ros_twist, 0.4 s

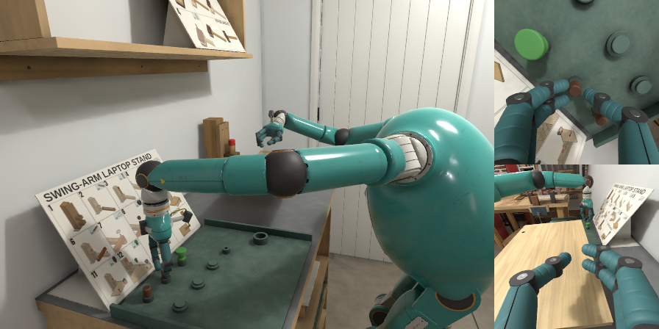R 548 -21 232, -19 95 -26, 98 19 0, 13, tips 0 -16 145, 12 15 146, -12 15 147. L 506 587 51, -1 0 -100, -87 50 1, 18, tips 0 18 144, 12 -18 145, -12 -17 145. Base. Camera -31 1049 510, 51 -81 -29, -85 -52 -3

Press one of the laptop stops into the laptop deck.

right_twist: {linear: {x: 0.000, y: 0.000, z: 0.000}, angular: {x: 0.00, y: 0.00, z: 0.00}}
right_gripper: {position: 0.014}
right_thumb: {thumb_x: 0.000, thumb_y: 0.000, thumb_z: 0.000}
right_index: {index_x: 0.000, index_y: 0.000, index_z: 0.000}
right_middle: {middle_x: 0.000, middle_y: 0.000, middle_z: 0.000}
left_twist: {linear: {x: 0.000, y: 0.001, z: -0.011}, angular: {x: 0.00, y: 0.00, z: 0.00}}
left_gripper: {position: 0.019}
left_thumb: {thumb_x: 0.000, thumb_y: -0.001, thumb_z: 0.005}
left_index: {index_x: 0.000, index_y: 0.004, index_z: 0.004}
left_middle: {middle_x: 0.000, middle_y: 0.001, middle_z: 0.005}
cmd_vel: {linear: {x: 0.000, y: 0.000}, angular: {z: 0.000}}
